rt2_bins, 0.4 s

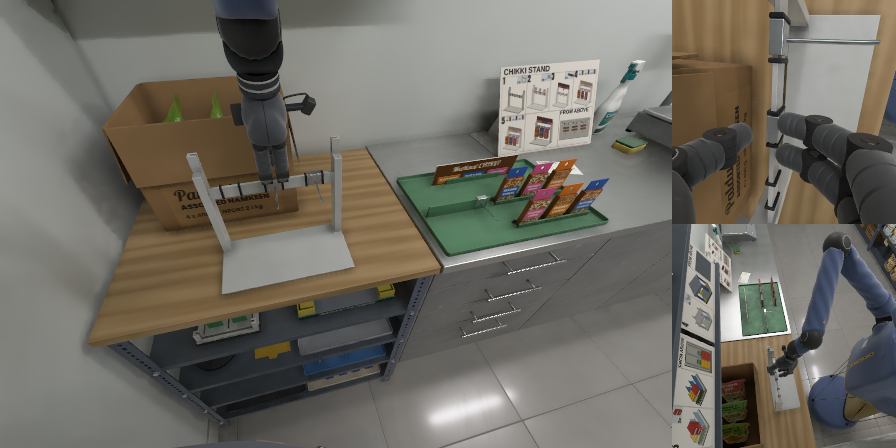R 552 295 231, 18 14 -97, -83 -52 -23, 21, tips 0 -40 177, 15 3 174, -15 3 174. Base. Camera 134 25 552, 68 22 -70, 31 -95 0

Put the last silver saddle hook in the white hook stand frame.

0 140 68 152 128 126 128 220 128 128 128 128 128 128 128 128 128 128 128 128
